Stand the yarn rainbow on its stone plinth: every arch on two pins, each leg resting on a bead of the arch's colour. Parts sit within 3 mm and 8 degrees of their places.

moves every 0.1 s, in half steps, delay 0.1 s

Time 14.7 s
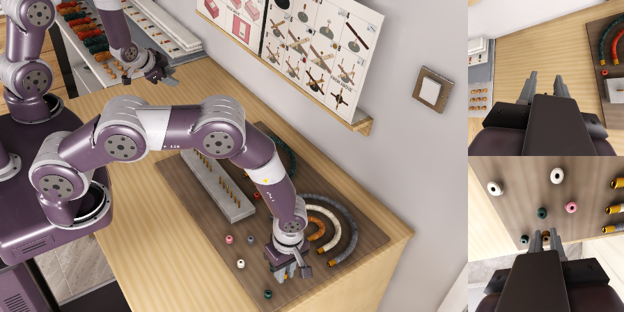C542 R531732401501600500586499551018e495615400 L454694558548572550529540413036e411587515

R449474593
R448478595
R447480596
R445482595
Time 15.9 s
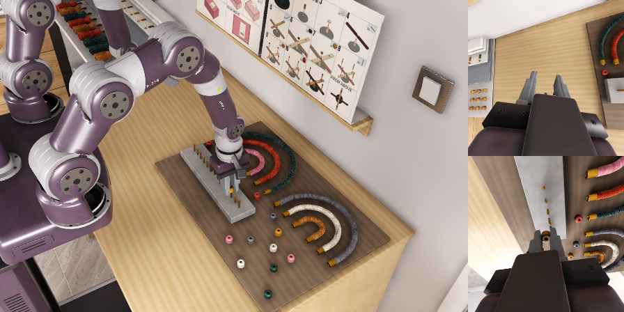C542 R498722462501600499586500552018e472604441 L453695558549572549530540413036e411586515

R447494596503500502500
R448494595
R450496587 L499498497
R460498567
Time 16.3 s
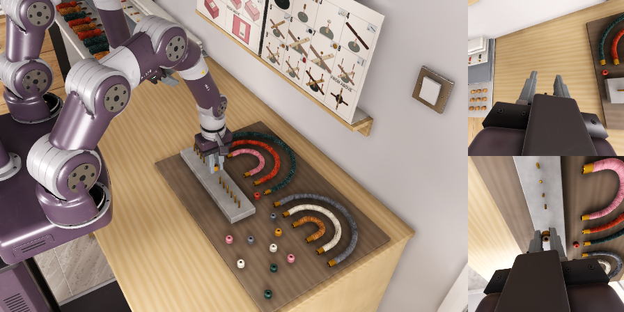C542 R487721482501600499586500551018e463606452 L453695558549572549530540413036e411586515

R475500541
R488500519
R497500505
hold
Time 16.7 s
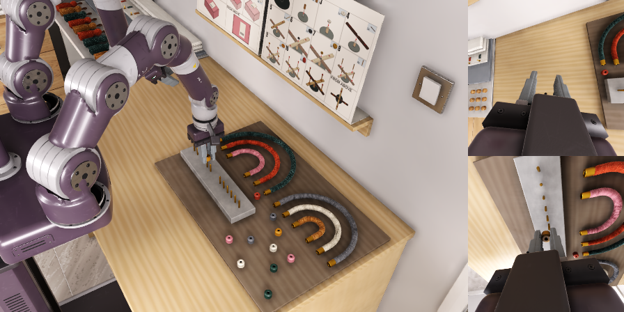C542 R484722488500600500586500551018e461607455 L453695558549572549529540413036e411587515

hold
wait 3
R500498496
hold
hold
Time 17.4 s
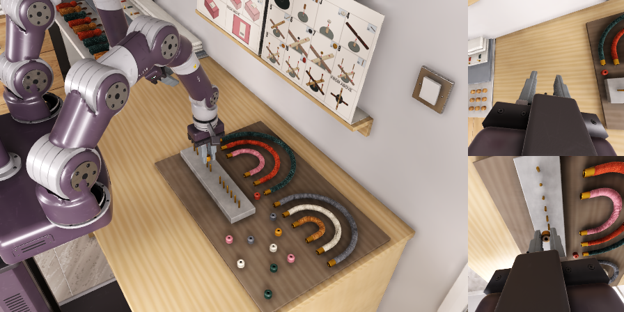C542 R484722488500600500586500551018e461607455 L453695558549572549529540413036e411587515

hold
R506508499
R510518499
R508522498
R504524498
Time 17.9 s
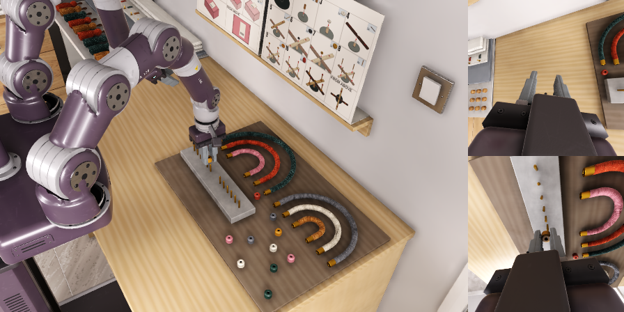C542 R485724488500600500586500552018e463610456 L453695558549572549529540413036e411587515

R501526498
R499530497
R499530497
R499526497
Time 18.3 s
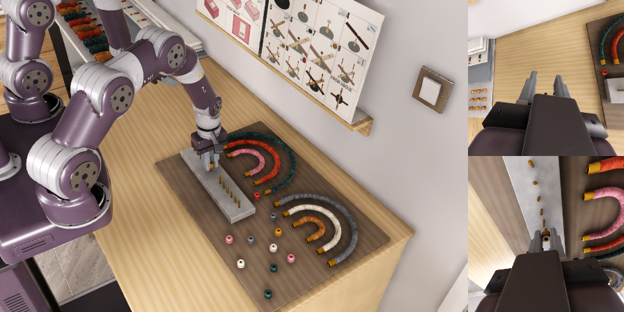C542 R486731488500600500586500552018e464616457 L453695558549572549529540413036e411587515

R499514497
R499504497
hold
hold
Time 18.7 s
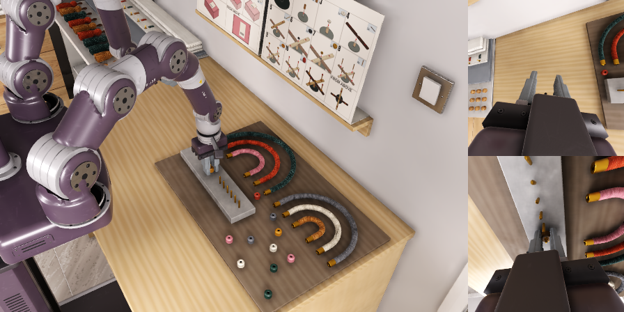C542 R486734488500600500586500552018e464617458 L453695558549572549529540413036e411587515

R499498497500500500513
hold
hold
hold
R498490499
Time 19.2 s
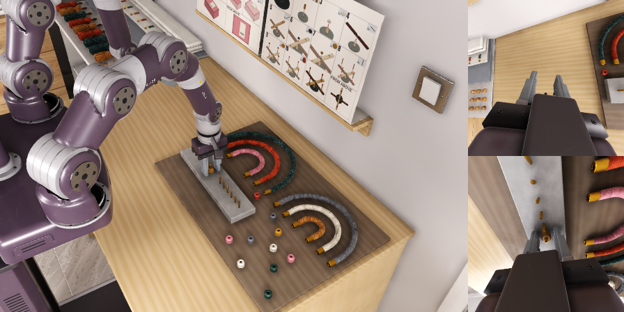C542 R486734488500600500586500552031e464617458 L453695558549572549529540413036e411587515

R498476499
R506462490
R519450474
R536454454
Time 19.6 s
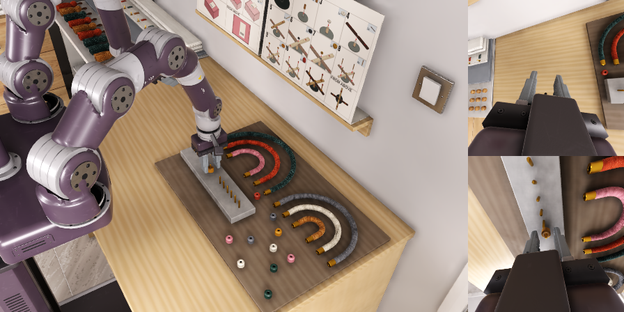C542 R487728487500600500586500551031e464611455 L453695559549572549529540413036e411587515

R551470433
R560486422
R566494421
R566498421
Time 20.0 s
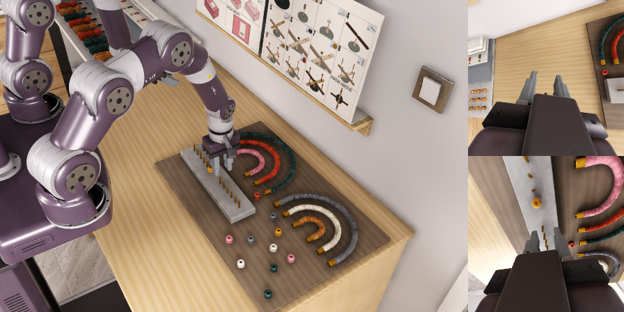C542 R498722473500600501586500551031e472607444 L453695558549572549529540413036e411587515

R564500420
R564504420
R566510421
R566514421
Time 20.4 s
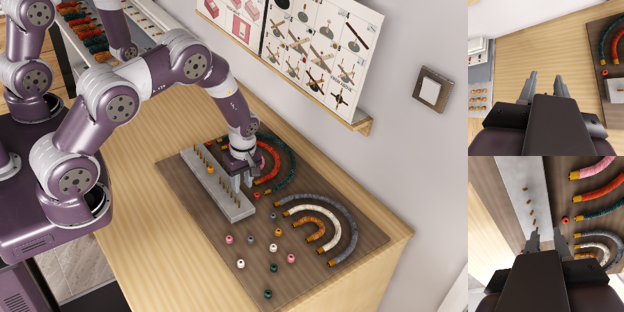C542 R512723456499600501586500552031e482608434 L453695558549572549529540413036e411587515

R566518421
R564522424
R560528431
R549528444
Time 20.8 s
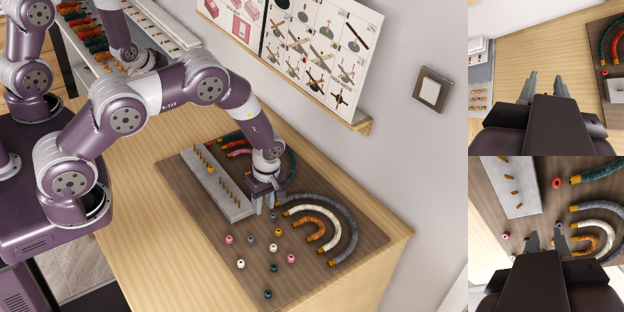C542 R526728440499600501586500552031e490615424 L454695558549572549529540413036e411586515

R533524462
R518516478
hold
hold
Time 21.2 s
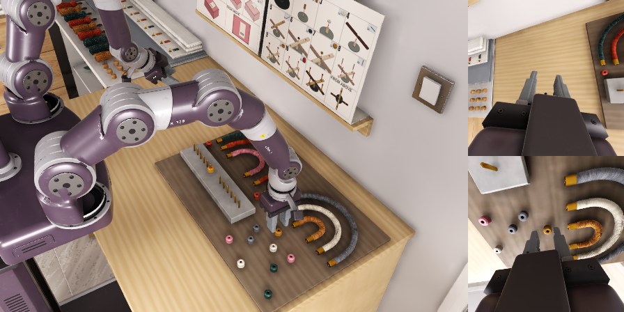C542 R533732433499600501586500551031e493619420 L454695558549572549529540413036e411586515

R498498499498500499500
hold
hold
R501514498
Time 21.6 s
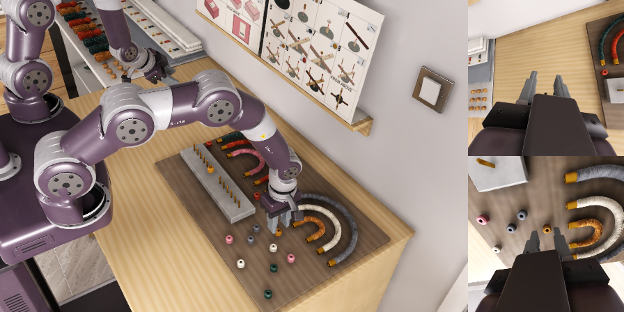C542 R533732433500600500586500551031e493619420 L454695558549572549529540413036e411587515

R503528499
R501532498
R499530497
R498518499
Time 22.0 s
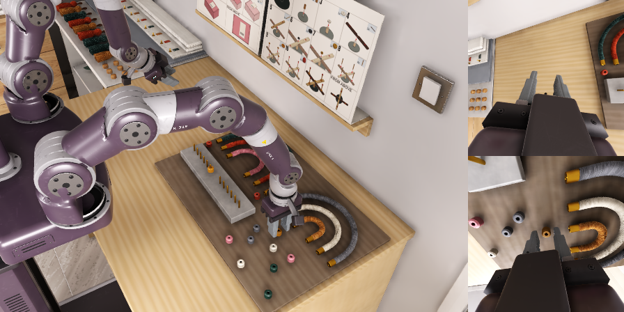C542 R534738433500600500586500551031e495625421 L454695558549572549529540413036e411586515

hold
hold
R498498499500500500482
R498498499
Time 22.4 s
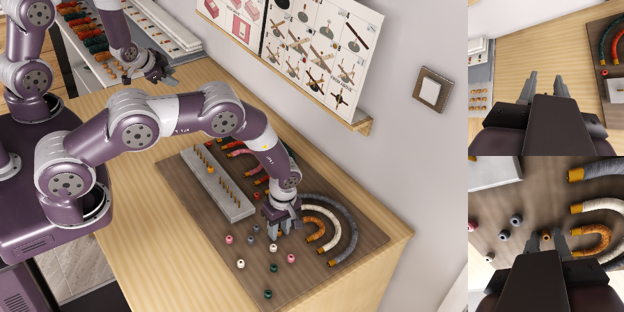C542 R534740433500600500586500551029e495626421 L454695558549572549529540413036e411586515

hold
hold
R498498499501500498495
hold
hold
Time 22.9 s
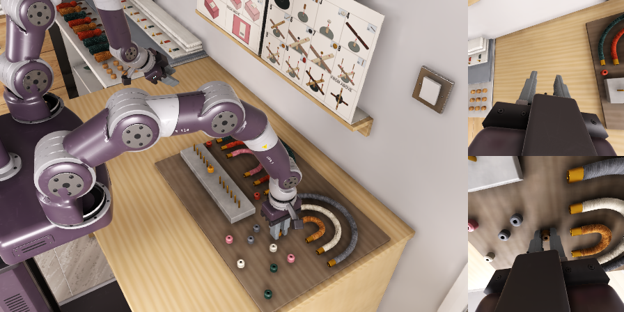C542 R534740433500600500586500551018e495626421 L454695558549572549529540413036e411586515

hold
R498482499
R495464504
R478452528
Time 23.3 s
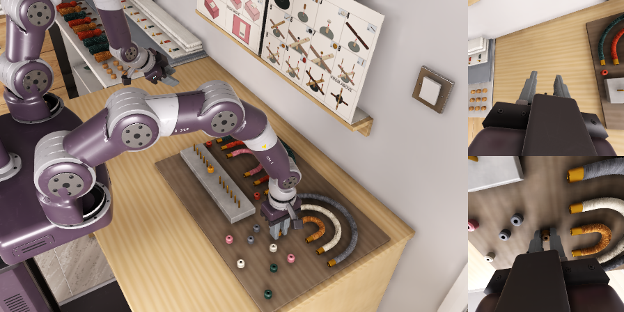C542 R534737433501600500586499551018e494622421 L454695558549572549529540413036e411586515

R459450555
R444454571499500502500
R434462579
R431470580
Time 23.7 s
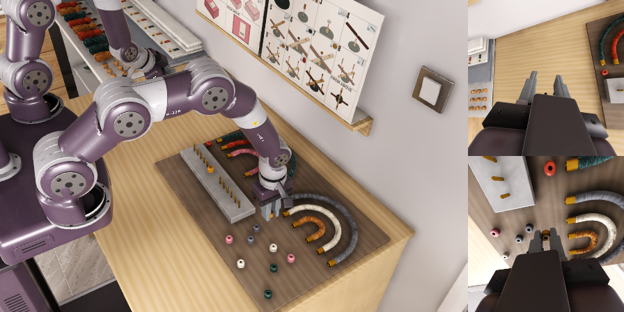C542 R524728445501600499586500551018e486612430 L453695558549572549529540413036e411587515

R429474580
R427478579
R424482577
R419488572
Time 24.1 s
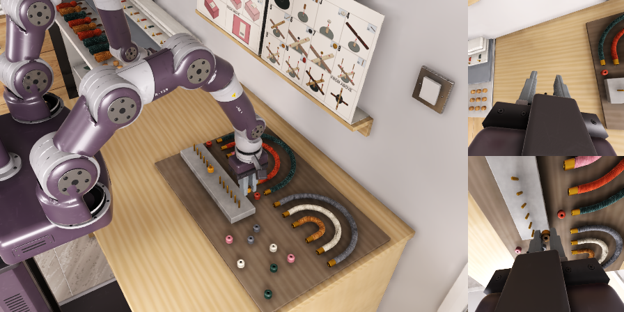C542 R509723462501600499586500551018e476607440 L454695558549572549529540413036e411587515

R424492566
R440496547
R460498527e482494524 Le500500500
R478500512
